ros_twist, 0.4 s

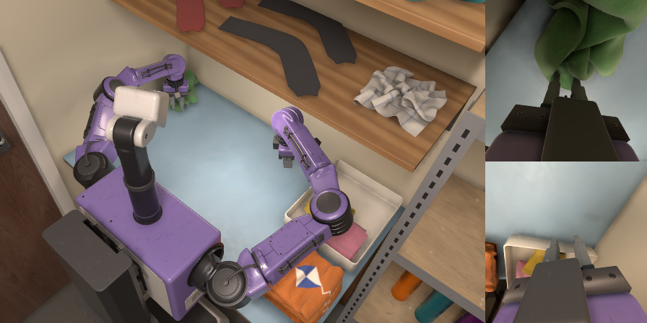R 570 -68 146, 20 -3 -98, 85 50 16, 30. L 601 503 16, 0 0 -100, 65 -76 0, 25. Base. Camera -241 -493 1189, 51 39 -76, 64 -77 4

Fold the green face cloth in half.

right_twist: {linear: {x: 0.000, y: 0.000, z: 0.000}, angular: {x: 0.00, y: 0.00, z: 0.00}}
right_gripper: {position: 0.030}
left_twist: {linear: {x: -0.005, y: 0.008, z: 0.000}, angular: {x: 0.01, y: -0.01, z: 0.00}}
left_gripper: {position: 0.016}
cmd_vel: {linear: {x: 0.000, y: 0.000}, angular: {z: 0.000}}
